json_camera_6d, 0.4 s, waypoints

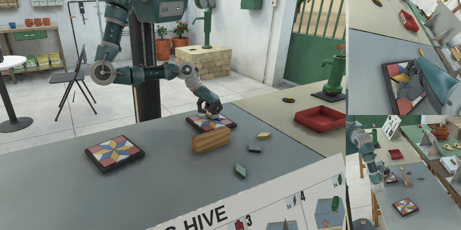R 158 -1 1077, 3 90 44, 95 12 -30, 13, tips 17 27 107, 18 65 108, 6 45 63, -10 42 56, -22 42 51. Base. Camera 1312, -3 -89 -45
{"arm": {"position": [0.158, -0.001, 1.077], "rotation": [0.318, -0.427, 0.847, 0.948, 0.116, -0.297], "gripper": 0.013, "thumb": [0.017, 0.027, 0.107], "index": [0.018, 0.065, 0.108], "middle": [0.006, 0.045, 0.063], "ring": [-0.010, 0.042, 0.056], "little": [-0.022, 0.042, 0.051]}, "base": [0.000, 0.000, 0.000]}

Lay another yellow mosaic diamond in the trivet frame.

{"arm": {"position": [0.157, 0.005, 1.082], "rotation": [0.317, -0.458, 0.830, 0.948, 0.131, -0.290], "gripper": 0.000, "thumb": [0.017, 0.031, 0.105], "index": [0.019, 0.059, 0.106], "middle": [0.006, 0.045, 0.063], "ring": [-0.011, 0.042, 0.057], "little": [-0.022, 0.042, 0.051]}, "base": [0.000, 0.000, 0.000]}
